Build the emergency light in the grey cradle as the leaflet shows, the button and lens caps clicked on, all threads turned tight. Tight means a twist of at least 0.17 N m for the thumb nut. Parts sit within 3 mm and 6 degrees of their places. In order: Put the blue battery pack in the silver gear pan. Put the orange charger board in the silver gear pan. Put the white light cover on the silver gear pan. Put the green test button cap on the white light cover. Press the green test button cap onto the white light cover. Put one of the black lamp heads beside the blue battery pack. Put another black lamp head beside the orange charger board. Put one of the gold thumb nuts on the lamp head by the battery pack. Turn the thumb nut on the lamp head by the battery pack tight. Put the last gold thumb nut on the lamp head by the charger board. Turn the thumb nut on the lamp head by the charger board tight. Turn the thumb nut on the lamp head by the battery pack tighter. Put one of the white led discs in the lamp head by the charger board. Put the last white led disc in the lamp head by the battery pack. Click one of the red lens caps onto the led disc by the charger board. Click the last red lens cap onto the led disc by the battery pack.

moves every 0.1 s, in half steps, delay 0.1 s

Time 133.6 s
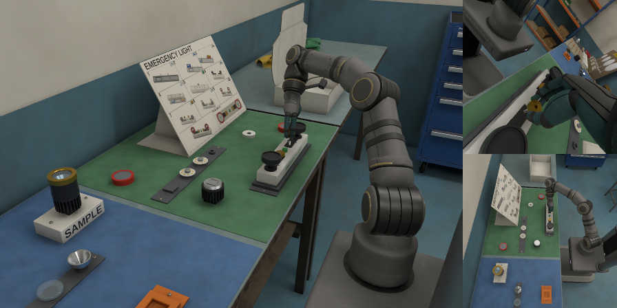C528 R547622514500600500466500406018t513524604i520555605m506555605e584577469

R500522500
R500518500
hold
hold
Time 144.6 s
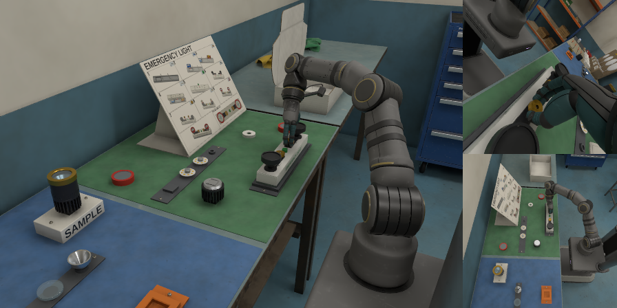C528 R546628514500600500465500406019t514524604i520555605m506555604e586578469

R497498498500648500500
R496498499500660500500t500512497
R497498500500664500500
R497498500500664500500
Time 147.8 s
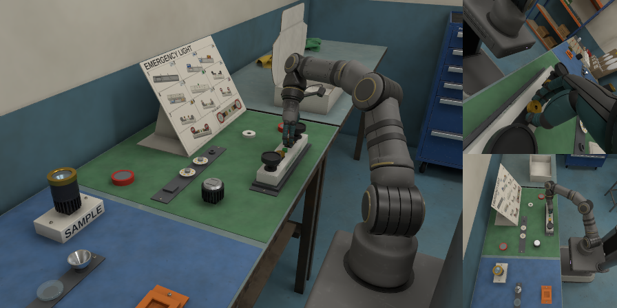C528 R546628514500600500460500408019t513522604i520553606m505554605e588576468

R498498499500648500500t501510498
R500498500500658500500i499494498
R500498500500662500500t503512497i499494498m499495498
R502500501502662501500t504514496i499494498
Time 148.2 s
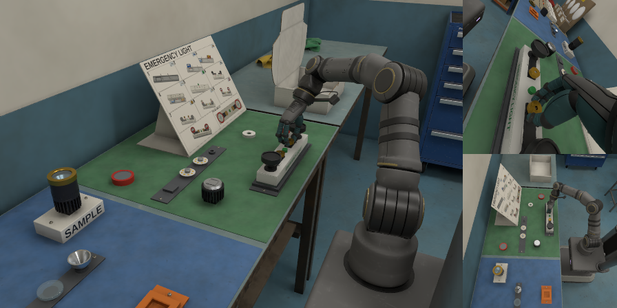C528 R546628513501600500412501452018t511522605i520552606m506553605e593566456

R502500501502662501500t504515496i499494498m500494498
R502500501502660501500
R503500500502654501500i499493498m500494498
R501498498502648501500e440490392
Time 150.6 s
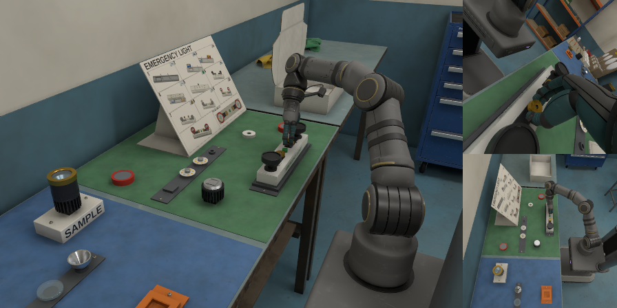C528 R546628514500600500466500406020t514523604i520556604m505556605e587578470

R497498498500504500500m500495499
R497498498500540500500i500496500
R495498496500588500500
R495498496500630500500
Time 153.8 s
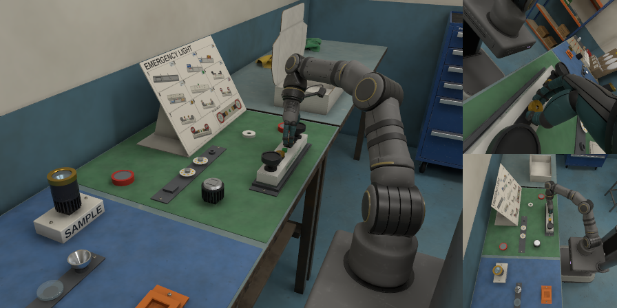C528 R546628514500600500466500406019t514524604i519555605m506555605e586577469

R495496496500506500500t499512497
R495496496500546500500
R492498497502594501500
R492496497502634501500i499497499e550428417
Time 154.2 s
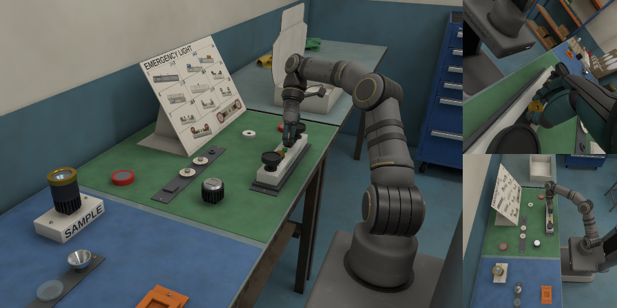C528 R546628514500600500463500407018t514523604i520554604m505554604e586577469

R494496498502656501500
R494498498499662502500
R496498499499666502500
R497498500499666502500t500514496m500497499
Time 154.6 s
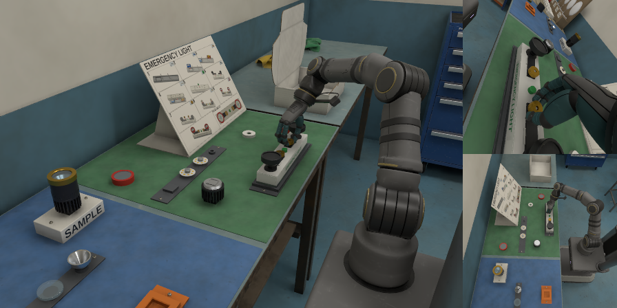C528 R546628513500600501410501457018t514523604i519553604m505554604e593565455

R499498502500666500500
R500500500500662500500
R502500501502658501500
R502498501502652501500e436490394
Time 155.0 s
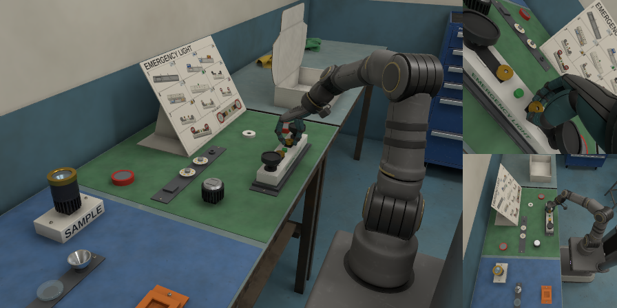C528 R546628513501600499414501551018t512523604i519553604m505555605e584555428

R502496501503646502500t502512497m500494498e419502408
R502496501504612501500t501507499i500498500m500496499
R502498501504536501500t500501500i500499500m500498500
R502500501503458500500t500498500i500500499m500500499
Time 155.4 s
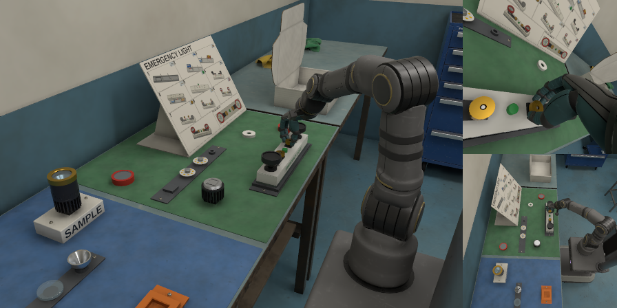C528 R546628513500600499464501593018t512525604i519555605m505557605e576555418

R502502501500398500500t500498499i500501499m500500499
R500502503500370500500t500497500i500501500m500501499
R499502502500356500500t500497500i500502500m500502500
R498500503502346501500t500496500i500503500m500504500
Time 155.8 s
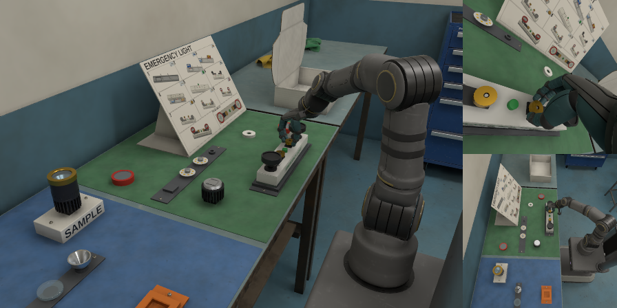C528 R546628513501600499435501576022t512522604i520556604m505558605e581554424

R499500502502342501500t500496500
R500500503500340503500m500502500
R500500500500338500500
R502500501500338500500i500502501m501500500
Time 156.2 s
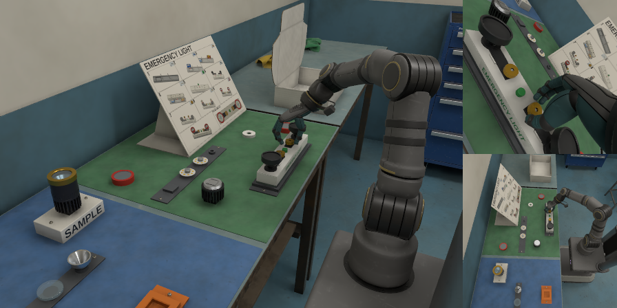C528 R545628513500600500400500502030t512518604i520559604m505561605e590559443

R503502500500338500500i500497501m501494500
R503502500500340500500i500491501m500489500
R500502500498370499500t501504500i500499500m500499500
R500500500498418499500t501511499i500498499m500499499
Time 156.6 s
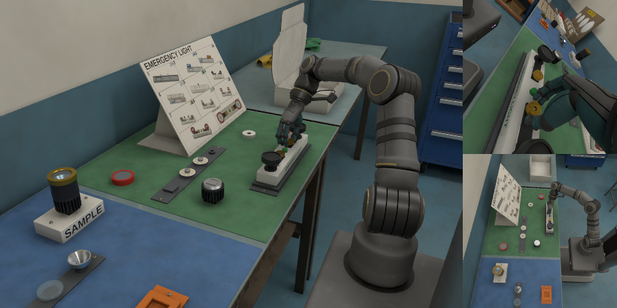C528 R546628513499600501435500424027t512517604i520557605m506557605e590572463

Rt500505500i500496500m500496500
Rt500498500i500496500m500496500
Ri500498500m500496500
Rt500504500m500500499
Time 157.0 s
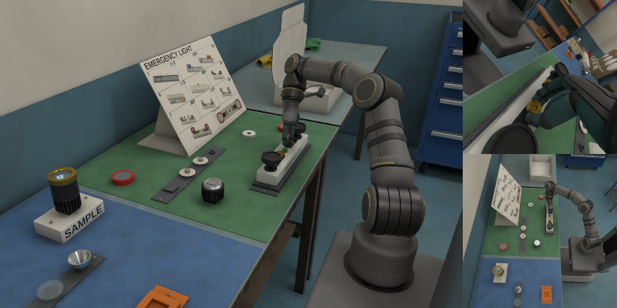C528 R546628513500600500466500406021t513520604i520553606m505553605e586577469

R500500500501512498500t500511499i499497499m500498499
R500500500501554498500t501515497i499494498m500496498e531476476
R500498500500602500500t501515496i499493498m500495498
R500498500500638500500t502515496i499492498m500494498
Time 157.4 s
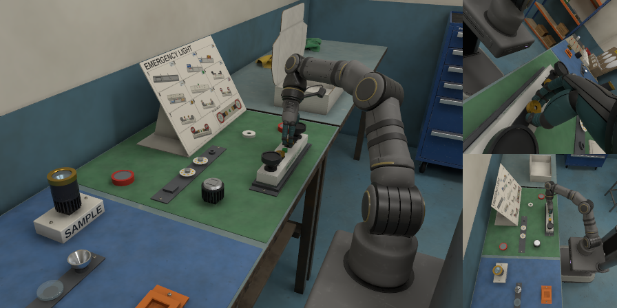C528 R546628513500600500460500408019t512521605i520553605m505552604e587576468

R500498500499654502500
R500498500499660502500m499494498
R500498500502664501500
R500500500500664500500
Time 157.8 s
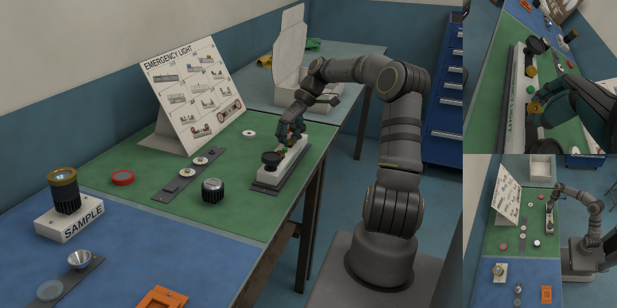C528 R546628514500600500408500462018t511521604i520552605m506552605e593565454

R501500498500664500500
R501500498500658500500
R504500498502654501500t506515496i499494498
R501498498502644501500e435494398
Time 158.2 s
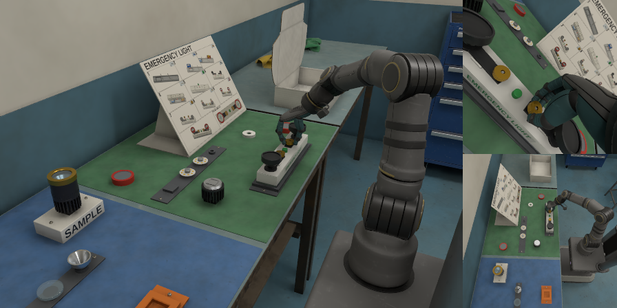C528 R546628514501600499412501547017t510522604i520552605m505552605e586555432

R500496497503636502500
R500498497503600500500t503507498i499495498m500495498
R497498498503526500500t499501500i500498500m500499500
R497500498501452498500t498498500i500499500m500500499
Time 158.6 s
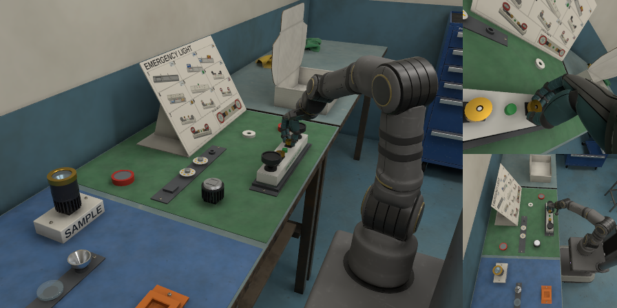C528 R546628514500600500467500594018t512524604i520554606m505554605e576555418

R498500499500396500500t499498500i499500500m500501500
R497502500500368500500t499497500i499501499m500501499
R497502500500352500500t500497500i500501499m500501499
R494500501502344501500t500494500i500507499m500506499
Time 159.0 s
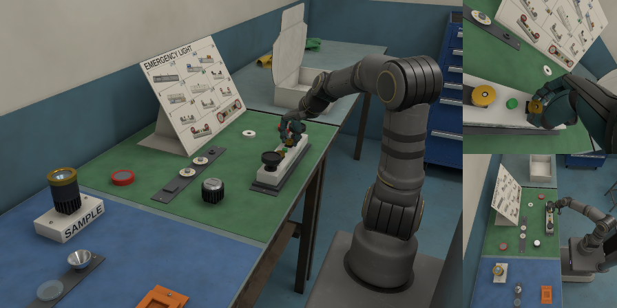C528 R546628513501600499436501577022t511521604i520556606m505556606e581555424

R497500500502340501500t501496500m501507500
R499500502500340503500i500505500m501505500e555554643
R502500501499340502500t501499500
R502500501499340502500t501501500
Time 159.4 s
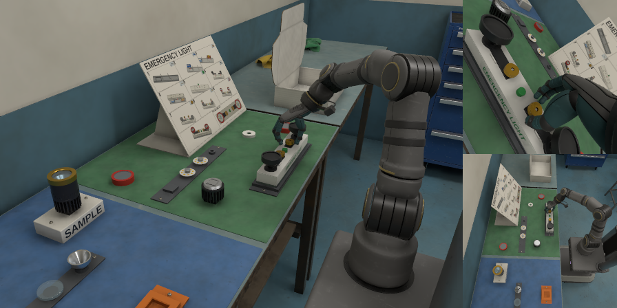C528 R545628513501600500400501502033t511517604i520562605m505563605e590559443

R503500500500340500500t501507500i500494500m500494500
R502502501500340500500t501512500i500489500m500489500
R502500501498370499500t501508500i500489500m500489500
R497500500498418499500t500501500i500502500m500502500
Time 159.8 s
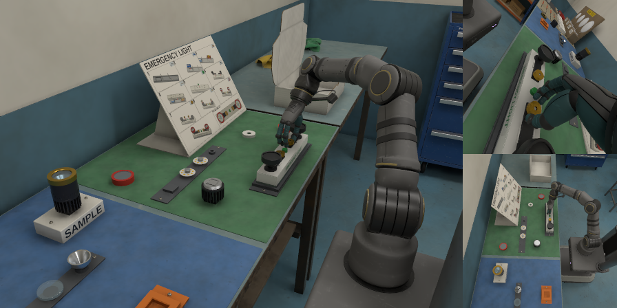C528 R546628513500600501435500424025t513520605i520558605m506558605e591572464

R497500498t499505498i499503499m500503499
Rt499510496i499500498m499501498
Rt500512497i499497499m499498499
R497498498t500513497i500495499m500495499
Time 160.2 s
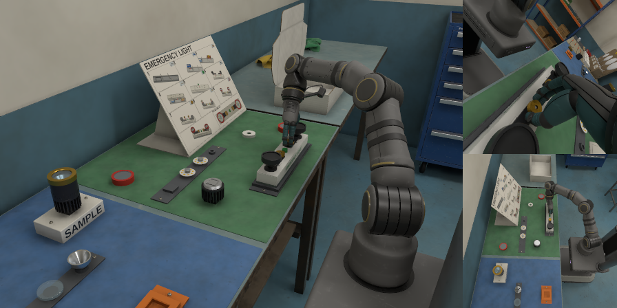C528 R546628514500600500466500406022t514522604i520556605m505557604e586578469

R497498498500512500500
R495498496500554500500
R497498498500602500500t500513496i499496499
R497498498500640500500
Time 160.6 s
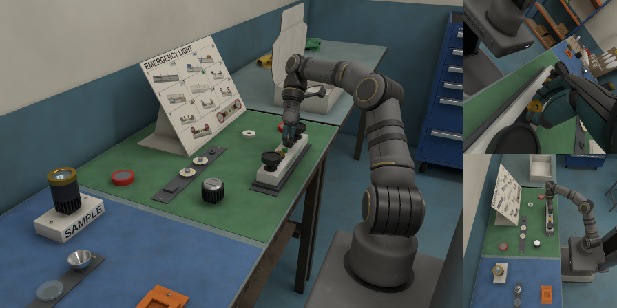C528 R546628514500600500461500408019t514523604i520555604m505555604e587577469

R497498498500658500500
R497498498500662500500
R498498499500664500500t502513497
R497498500500666500500
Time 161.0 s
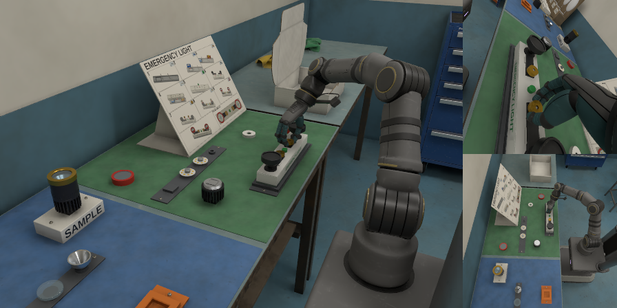C528 R546628514501600500408501461019t512523604i519554604m506555604e593565454

R500498500502666501500
R500500500502662501500
R503500500502656501500t503513496i500498500
R502498501503650502500t504514496i500496499m499494498e435494398
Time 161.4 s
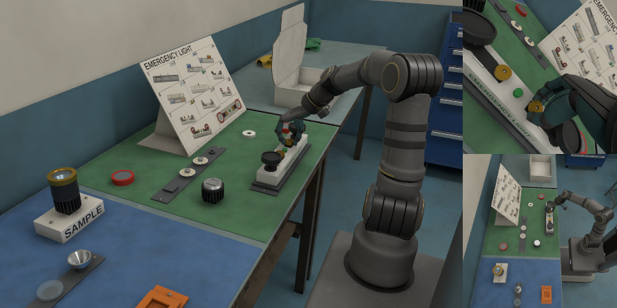C528 R546628513501600500411501546019t512524604i519554604m506555604e586556432

R502496501503644502500i500495499e416504413
Rt502506499i499497499m500496499
R500500500502520501500t499499500i499499500m501500500
R502500501502444501500t498498500i499500500m501501500
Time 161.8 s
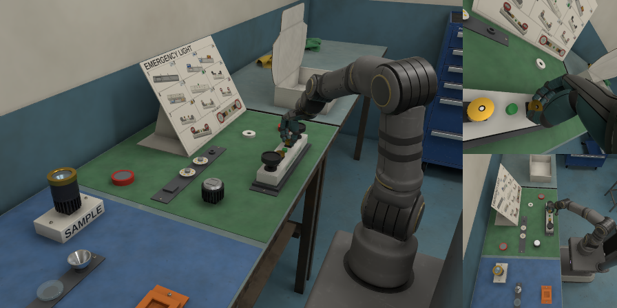C528 R546628513500600499467501594018t514525604i520555605m505556605e575555418

R502502501500390500500t499498500i500501500
R500502503500366500500t499498500i500502500m500502500
R499502502502352501500t499497500i500502500m500502500
R499500502502346501500t500496500i500503500m500504500
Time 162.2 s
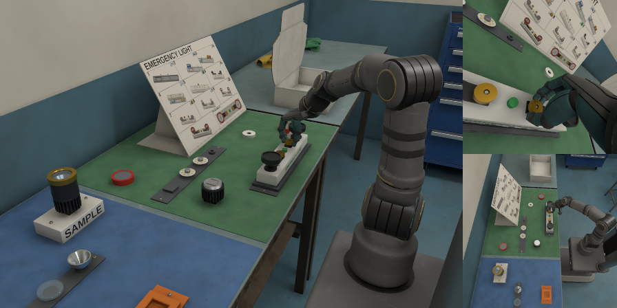C528 R546628513501600499432501574023t513523604i520557605m506558605e582554425

R499500502502342501500t500496500m500502500
R499500502502340501500t500496500
R502502501500338500500i500502500
R503502500500338500500t500502500i500499500m499498500
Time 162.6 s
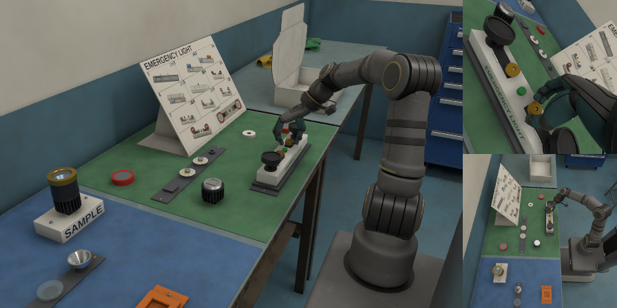C528 R546628513501600500400501498030t512518604i520560605m506561605e591560444

R503502500498338499500t500509500i500493500m499493500
R501500498498344499500t501507500i500493500m500494500
R500500500498380499500t501504499i500499499m500499499
R497500500497428500500t500507498i500500499m500499499
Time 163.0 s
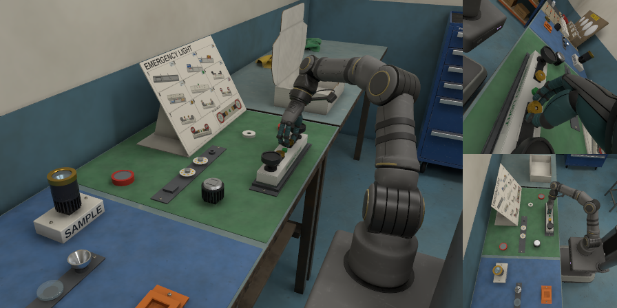C528 R546628513500600501439501421022t513521605i520556605m505556605e590573464

Rt499512496i500498499m500498498
Rm500497499
Rt499512497i500496499m500496499
Rm500495499
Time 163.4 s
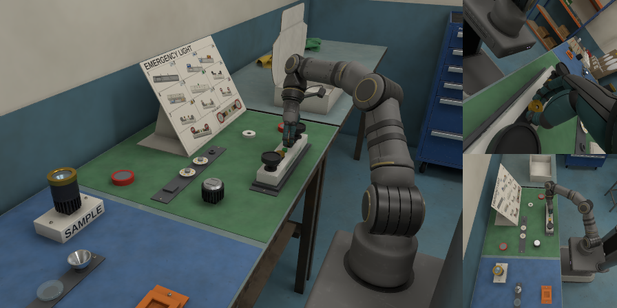C528 R546628514500600500467500406019t514524604i520555604m505556604e586578470

R495496496501520498500
R495496496503564500500m500496499
R495498496503610500500i499497500
R495496496502644501500t500512497
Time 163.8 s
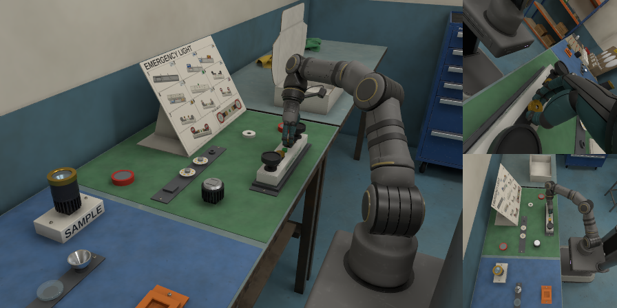C528 R546628514500600500459500409018t514523604i520554604m505555604e587577468

R495498496499660502500
R494498498499666502500
R496498499499666502500i500498499m500497499
R497498500499666502500t501513496
